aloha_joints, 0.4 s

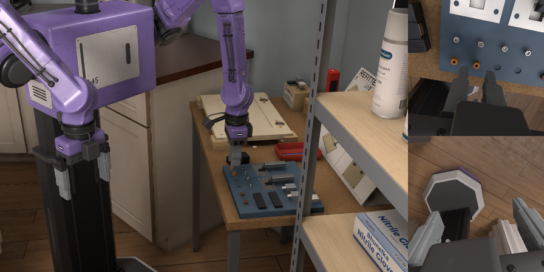R joints 166 28 5 140 118 44 -149, 340 -250 981, 0 0 -100, -1 -100 0, 94. L joints 135 -1 0 127 11 -10 45, 370 246 850, 0 0 -100, 77 -64 0, 22. Torso joints 785. Base. Camera 1145 -757 1548, -60 67 -44, 74 67 1
[2.365, -0.025, -0.008, 2.223, 0.196, -0.170, 0.782, 0.23, 2.893, 0.494, 0.086, 2.448, 2.054, 0.773, -2.604, 1.00, 0.785, 0.000, 0.000, 0.000]

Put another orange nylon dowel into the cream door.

[2.252, -0.018, -0.005, 2.166, 0.182, -0.106, 0.761, 0.23, 2.892, 0.494, 0.086, 2.447, 2.054, 0.773, -2.604, 1.00, 0.785, 0.000, 0.000, -0.001]
